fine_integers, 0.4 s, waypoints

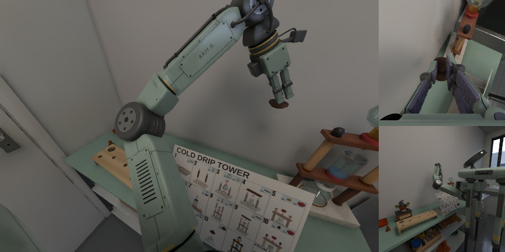R 691 -47 1208, 28 -54 -79, -89 -46 0, 17. Base. Camera 235 39 1348, 73 36 -57, 44 -90 0
69098,-4663,120752,22982,-14045,7789,1663,0,0,0

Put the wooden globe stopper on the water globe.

69048,-13607,125752,21583,-15650,7389,732,2,-27,-1
